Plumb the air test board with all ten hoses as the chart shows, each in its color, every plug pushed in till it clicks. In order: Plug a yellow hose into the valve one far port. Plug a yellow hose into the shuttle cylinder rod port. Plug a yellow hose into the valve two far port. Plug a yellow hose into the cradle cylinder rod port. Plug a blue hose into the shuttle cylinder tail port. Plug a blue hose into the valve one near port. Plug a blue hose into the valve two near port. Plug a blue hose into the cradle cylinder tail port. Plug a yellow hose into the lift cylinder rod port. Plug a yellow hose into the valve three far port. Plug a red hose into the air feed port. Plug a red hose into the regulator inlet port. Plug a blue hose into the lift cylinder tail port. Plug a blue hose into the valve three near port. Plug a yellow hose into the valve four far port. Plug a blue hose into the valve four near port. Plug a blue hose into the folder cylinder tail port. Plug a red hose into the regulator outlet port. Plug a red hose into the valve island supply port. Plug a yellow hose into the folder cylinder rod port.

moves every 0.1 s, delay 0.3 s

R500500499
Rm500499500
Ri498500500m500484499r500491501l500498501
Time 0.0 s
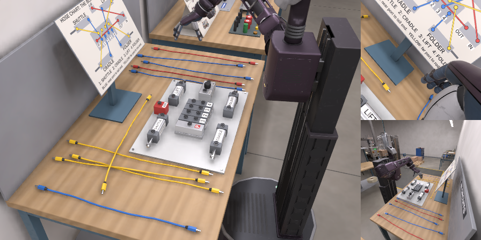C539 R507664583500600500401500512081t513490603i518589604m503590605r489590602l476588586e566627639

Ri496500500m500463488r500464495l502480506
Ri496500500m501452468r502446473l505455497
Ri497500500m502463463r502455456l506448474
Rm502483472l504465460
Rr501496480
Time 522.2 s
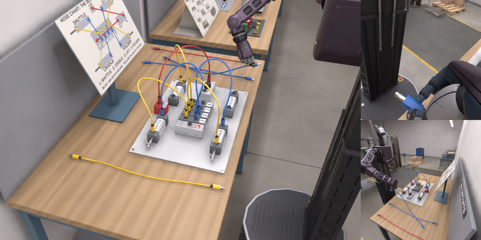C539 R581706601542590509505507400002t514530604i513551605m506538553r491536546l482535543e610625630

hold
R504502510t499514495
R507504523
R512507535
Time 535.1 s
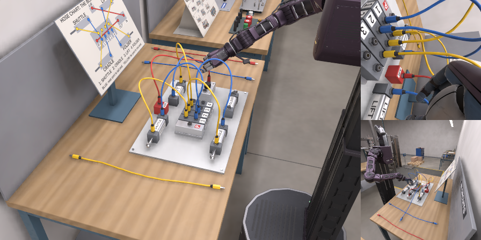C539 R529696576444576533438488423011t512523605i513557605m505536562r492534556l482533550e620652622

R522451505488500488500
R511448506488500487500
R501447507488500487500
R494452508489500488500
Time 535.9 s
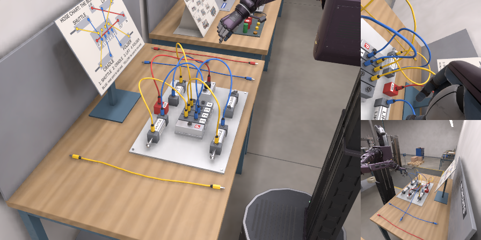C539 R542661581467594511434485426011t512523605i513557605m505536562r492534556l482533550e624625634

hold
hold
hold
hold
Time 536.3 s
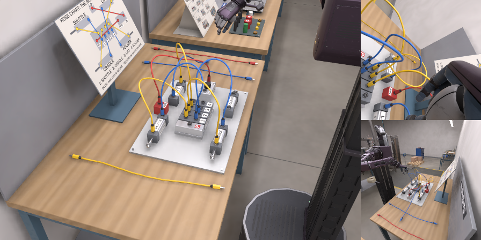C539 R541657582470595507434485427011t512523605i513557605m505536562r492534556l482533550e623624634

hold
B502498502
B508491506
B516482513
R498502502 B524472520
B532465526
B538459531
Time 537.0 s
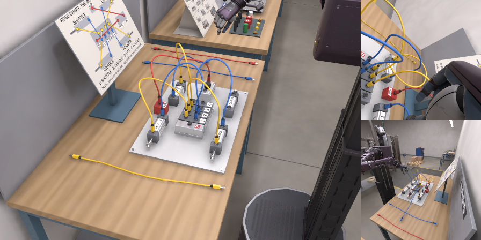C539 R540656582470595507434485426011t512523605i513557605m505536562r492534556l482533550e619624638

B542454534
B544452536
B543453536
B542454535
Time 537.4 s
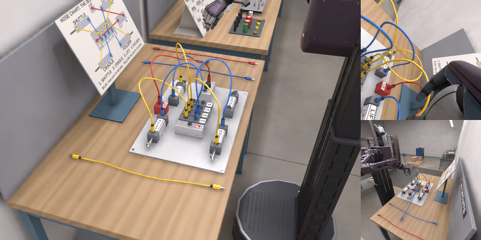C539 R525657594470595504441485421011t512523605i513557605m505536562r492534556l482533550e598624656

B539457532
B535462528
B527470523
B519479516
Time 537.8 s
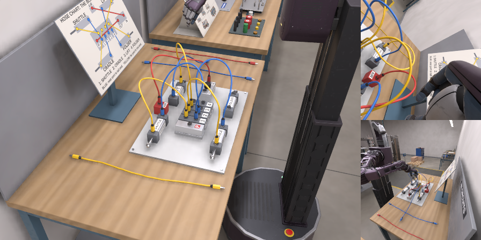C539 R506657606470595501449485415011t512523605i513557605m505536562r492534556l482533550e572625674

B511488509
hold
R503498498500500500500
R502499499
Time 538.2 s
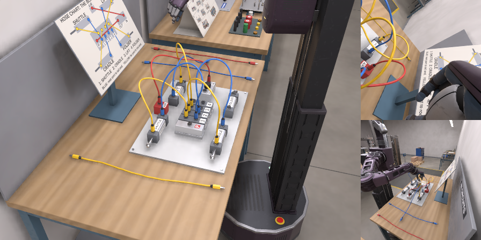C539 R493657612470595499455485412011t512523605i513557605m505536562r492534556l482533550e559625682

hold
hold
hold
hold
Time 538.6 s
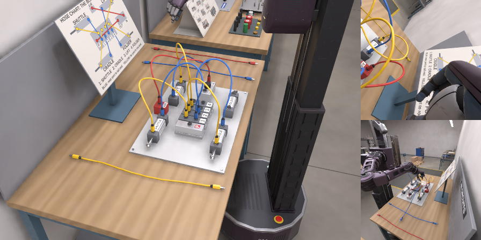C539 R494657611470595499455485412011t512523605i513557605m505536562r492534556l482533550e559624683

hold
R503505501502495498500t501497500i500502500
R505511506503490495500
R509517512505484493500
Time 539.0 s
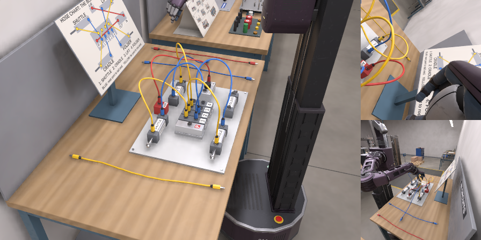C539 R493657612470595499455485412011t512523605i513557605m505536562r492534556l482533550e559624683

R513520516506480491500t500499500
R518522522508476489500
R523522527509472487500
R526520531509470487500
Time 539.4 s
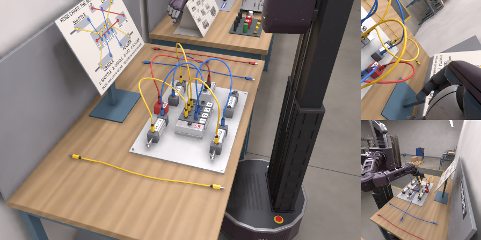C539 R496662615477597500469492405015t513520605i513558605m505536562r492534556l482533550e560625683

R527519533509470486500e499497500
R527517533509472487500e497492500
R525516530509474488500e494483500
R524517528509475489500e489474498
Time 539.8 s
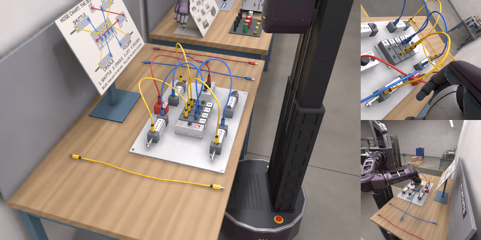C539 R506671627493600505506505400015t513520605i513559605m505536562r492534556l482533550e560625683

R525519529509475488500e486467496
R525524530509474488500e482470492
R526533532509472488500e478481488
R525542530509472488500e474494483
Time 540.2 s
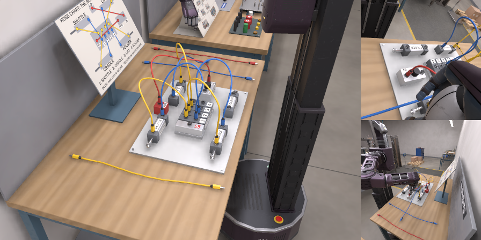C539 R516678640506599516543512411015t513520605i513559605m505536562r492534556l482533550e556616682

R522552526509475489500e473510480
R517558519508479491500e474526478
R511561513506484493500e477536476
R507558507504489495500e485540478
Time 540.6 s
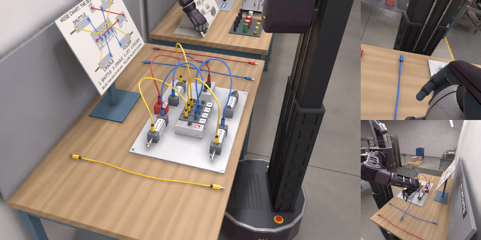C539 R527693652513594530575510434015t513520605i513559605m505536562r492534556l482533550e547613676

R505551503
R504542501501498500500
R502533501
R501522499
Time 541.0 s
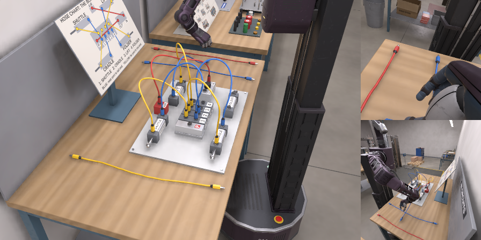C539 R531717658516590540587506451015t513520605i513559605m505536562r492534556l482533550e540628667

R500511499
hold
R501499499
hold
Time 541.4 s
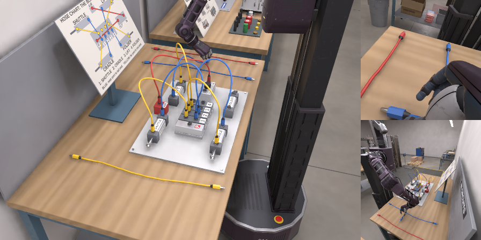C539 R532729658516590540587506452015t513520605i513559605m505536562r492534556l482533550e539636663

R501499499
hold
hold
hold
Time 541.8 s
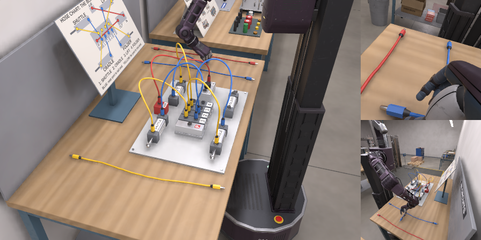C539 R532729658515590540587507452015t513520605i513559605m505536562r492534556l482533550e539636663

R500499499
hold
hold
R501499499
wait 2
R503501502497499503500
R505504505492497507500
R507506508490497509500
R508506508489497510500
R507506507489496510500
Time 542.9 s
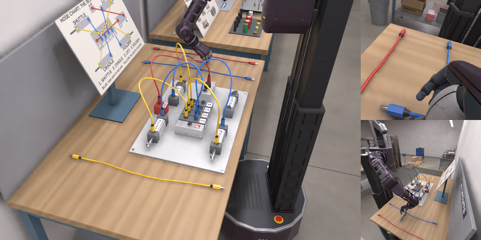C539 R532730659512592538588508453015t513520605i513559605m505536562r492534556l482533550e541635666

R507506507489496509500
R504510505493498506500
R502513504497499503500
R500510501
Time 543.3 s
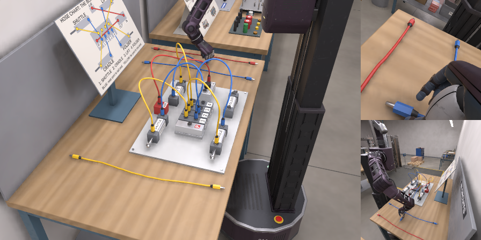C539 R534733662498597523589513456015t513520605i513559605m505536562r492534556l482533550e549634674

R500504500
hold
hold
Rt500504500i500497500
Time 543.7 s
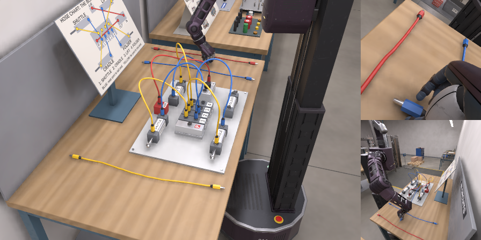C539 R535737663494598519589514456015t513520605i513559605m505536562r492534556l482533550e550636673

Rt500506500i500496500
Ri500496500
Rt500505500i500495500
Rt500505500i500495500
Rt499505500i500495500
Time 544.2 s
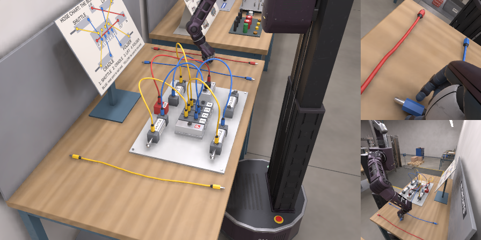C539 R535737664494598519589514456010t513524605i513556605m505536562r492534556l482533550e550636673

Rt500505500i501495500
Rt500504499i500496499
Rt501508497i501491497m500500498r500500498l500500499
Rt502513495i502487495m500500497l501500498
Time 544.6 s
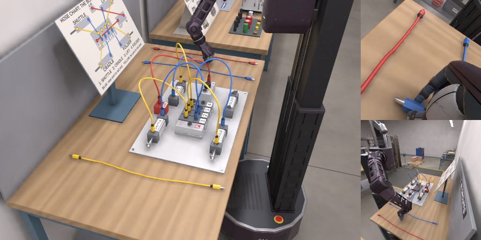C539 R534737664494598519589514456004t512528605i513552606m505536562r492534556l482533550e550636673

Rt502514495r500500497
Rt501515495i502487495m500500497l501500498
Rm500500497r499500498l500500498
Rr499500498l500500498
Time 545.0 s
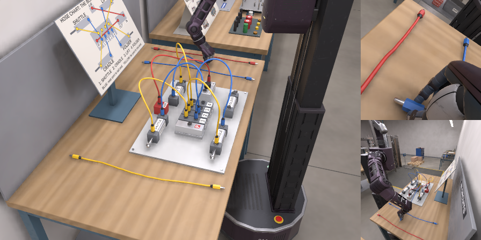C539 R534737664494598519589514456002t513529605i513550605m506537560r492534554l482533549e550636673

Rt502515495m500500497r500500498l500500498
hold
Rt503520492i504481492m500500497r500500498l500501498
Rt505530485i506472485r500500498
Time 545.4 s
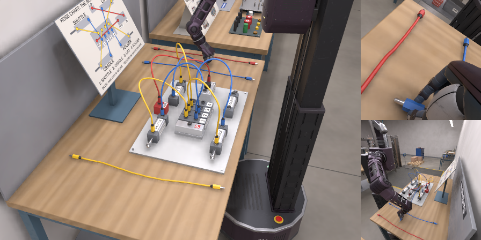C539 R534737664494598519589514456002t512529605i513550605m506537557r492534551l482533546e550636673

Rt504531484i506471484m500501498
Ri506470484r500501498l500501499
R501498499l500501499
R501494499
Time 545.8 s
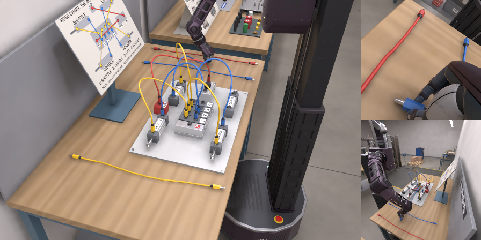C539 R534737664494598519589514456001t513530604i513550605m506537554r492534549l482534544e550636673

R500483499
R500465499
R501459499t505530484i506470483m500500499r499501499l500501499
R501474499
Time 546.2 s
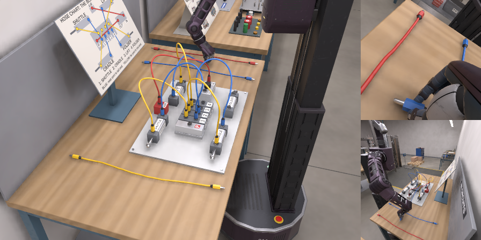C539 R534734663493598519589514456001t512530604i514550605m506538553r492535548l482535543e551634675

R501491499
hold
hold
hold
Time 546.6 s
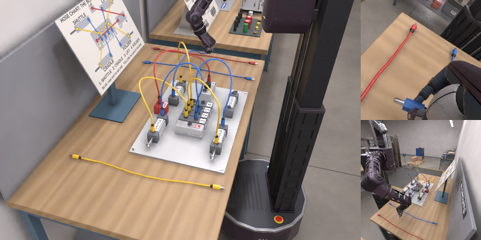C539 R535723664493598519589515456001t513530604i513550605m506538552r491536547l481536543e554627679

hold
R499488495
R497476490
R495465485500501501500
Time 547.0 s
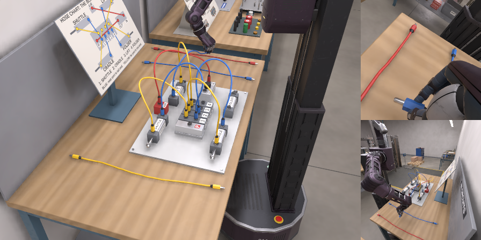C539 R535723663494598519589514456001t513530604i513550605m506538552r491536547l481536543e554627679

R493459480500502501500
R492452473501503503500
R491448467501504504500e502476504
R491447462501505505500
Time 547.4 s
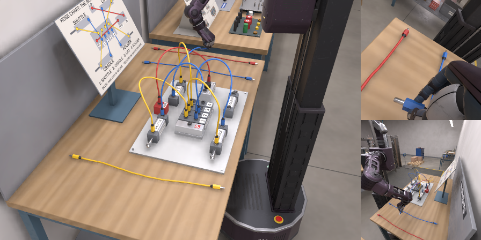C539 R532711658492598519588515455001t513530604i513550605m506538552r491536547l481536543e556621682

R491449459500506506500
R491451455499507507500
R492454453499508507500
R494459449498510507500e483473488
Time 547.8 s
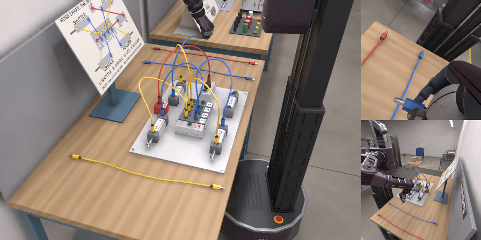C539 R528690644486597521584522450001t513530604i513550605m506538552r491536547l481536543e557612683

R495464446496511507500e480473484
R497468442494512507500
R499473439493512507500
R501479438491513507500
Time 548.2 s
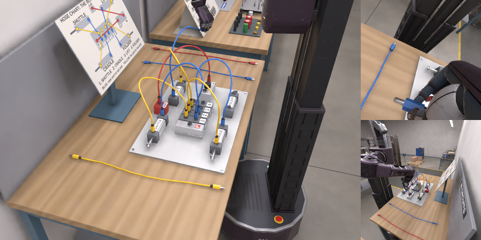C539 R525673625479595521574530439001t513530604i513550605m506538552r491536547l481536543e550603678

R502485436488514505500
R503491435484515502500
R504498435481515501500
R505511439477512502500
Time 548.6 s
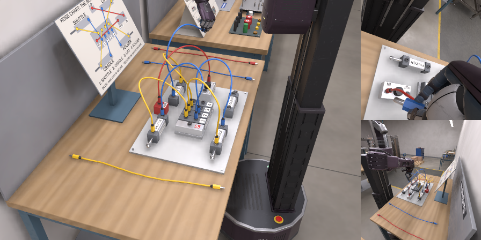C539 R525664600473595514558528424001t513530604i513550605m506538552r491536547l481536543e541599670

R506525446473509504500
R508541458474505509500
R509552467476502514500
R507558473480500517500
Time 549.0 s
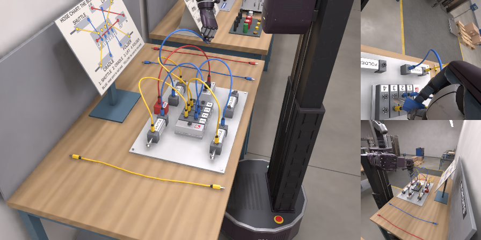C539 R526667575471595491544505410001t513530604i513550605m506538552r491536547l481536543e533606662

R502562475484500518500
R497561474488500517500
R493558472491500515500
R489549471493500511500
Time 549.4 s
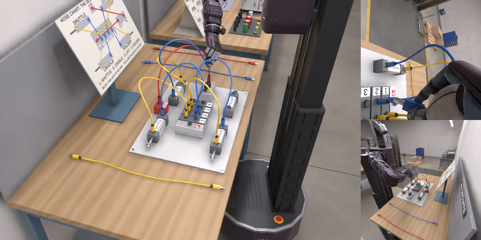C539 R527688563453582467543488410001t513530604i513550605m506538552r491536547l481536543e538638661

R487539472496500508500
R488528476498500505500
R490519482499500503500
R494511490
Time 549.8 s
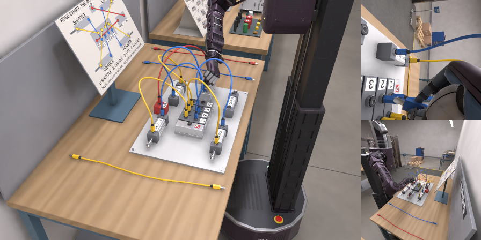C539 R522707551441570459545486412001t513530604i513550605m506538552r491536547l481536543e545658651

R498504496500500501500
hold
hold
hold
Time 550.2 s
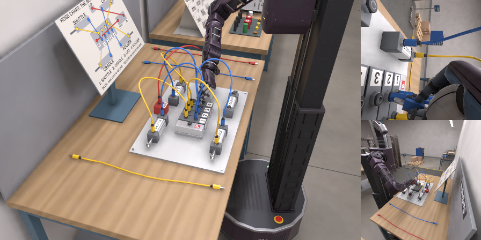C539 R519712546440568458545486412001t513530604i513550605m506538552r491536547l481536543e545662646

hold
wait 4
R500507500503500502500
R500512502506500503500
R501510501505500503500t506529485r500501500
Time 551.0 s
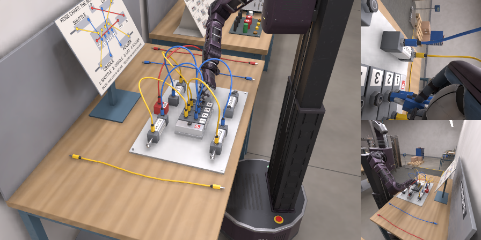C539 R519712546439568458545486412001t513530604i513550605m506538552r491536547l481536543e545662646

R501504500
hold
hold
Rt501530485
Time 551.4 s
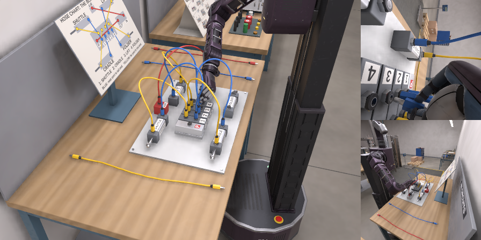C539 R519716547437568462546492411001t515530604i513550605m506538552r491536547l481536543e545663645

hold
hold
hold
Rt499529485
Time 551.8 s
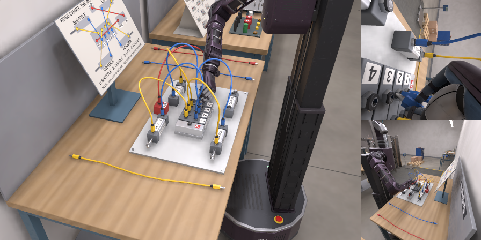C539 R519716547437568462546492411001t518531604i513550605m506538552r491536547l481536543e545663645

R500500500
hold
R501501500
R501503500t498529485i507469482
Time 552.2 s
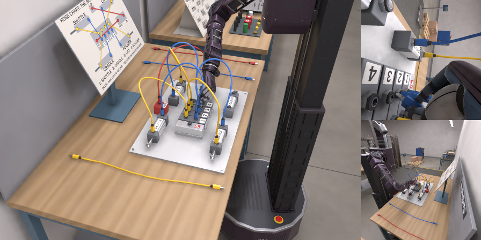C539 R519716547437568462546492411001t517530604i513550605m506538552r491536547l481536543e545663645

R502504500
R502505499
hold
R501504499
